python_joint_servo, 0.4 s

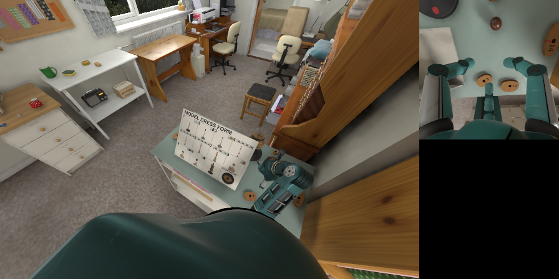R joints 18 14 120 41 -107 126, 463 -48 888, 14 -3 -99, -56 -83 -6, 62, tips 0 -40 152, 34 20 152, -34 20 152. Torso joints 644. Base. Head 32 52. Camera 94 40 1532, 52 32 -79, 53 -85 0
arm.servo_j([0.313, 0.241, 2.101, 0.722, -1.874, 2.199])
arm.gripper.move(0.062)
arm.move_thumb(0.000, -0.040, 0.152)
arm.move_index(0.034, 0.020, 0.152)
arm.move_middle(-0.034, 0.020, 0.152)
torso.move(0.644)
base.move(0.000, 0.000, 0.000)
head.move(0.558, 0.910)

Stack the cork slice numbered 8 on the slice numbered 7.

arm.servo_j([0.232, 0.012, 2.279, 0.562, -1.883, 2.080])
arm.gripper.move(0.063)
head.move(0.556, 0.910)
